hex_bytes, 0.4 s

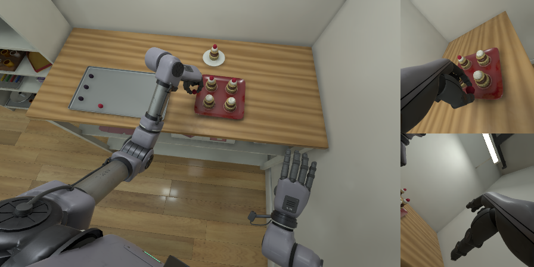R 272 521 91, 44 43 78, -7 -86 51, 96, tips 15 -12 123, 26 105 124, 5 106 125, -16 106 122, -40 102 103. L -28 611 439, 1 100 0, -92 1 -40, 5, tips 15 -33 124, 22 -63 125, 5 -44 69, -12 -41 61, -27 -38 56. Base. Camera 1524, 0 93 36, 100 0 0

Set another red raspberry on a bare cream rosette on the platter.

80080080080080080000080080080080080080080080080080080080080080080096755B7F67FF80982CFFF800800800800800800800800800800800800800800800800800800
